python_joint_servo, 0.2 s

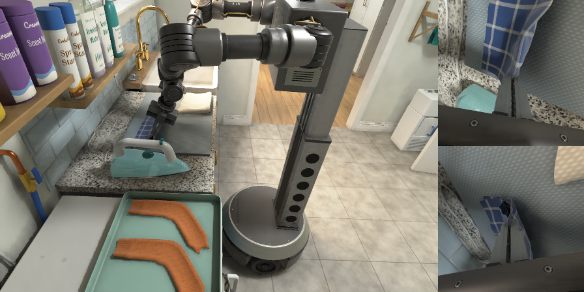R joints 92 7 -122 90 -44 -20 77, 597 -30 87, 40 19 -90, -91 -2 -41, 2. L joints 94 22 -124 101 -53 -26 -101, 584 193 87, 41 2 -91, -91 -5 -41, 2. Torso joints 848. Base. Camera 300 1041 681, 2 -80 -61, -100 -6 5
right.servo_j([1.603, 0.124, -2.125, 1.567, -0.762, -0.350, 1.345])
right.gripper.move(0.002)
left.servo_j([1.639, 0.388, -2.165, 1.757, -0.918, -0.451, -1.767])
left.gripper.move(0.002)
torso.move(0.848)
base.move(0.000, 0.000, 0.000)

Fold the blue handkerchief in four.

right.servo_j([1.552, 0.122, -2.175, 1.663, -0.725, -0.488, 1.398])
right.gripper.move(0.000)
left.servo_j([1.571, 0.385, -2.196, 1.842, -0.907, -0.593, -1.699])
left.gripper.move(0.000)
torso.move(0.850)
